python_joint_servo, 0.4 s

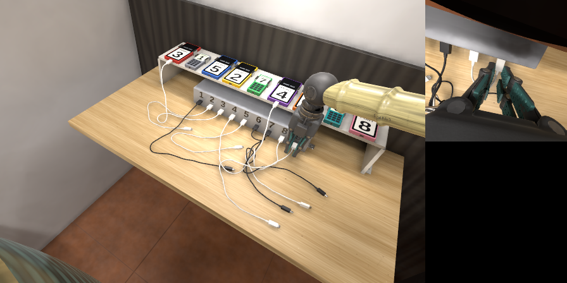R joints 108 60 57 104 95 71 -116, 715 -384 846, 0 1 -100, -39 -92 -1, 15. Torso joints 615. Camera 145 -172 1427, 68 7 -73, 16 -98 6
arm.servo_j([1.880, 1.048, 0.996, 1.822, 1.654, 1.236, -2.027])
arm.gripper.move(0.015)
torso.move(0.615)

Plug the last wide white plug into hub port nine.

arm.servo_j([1.874, 1.037, 0.997, 1.793, 1.657, 1.231, -2.043])
arm.gripper.move(0.000)
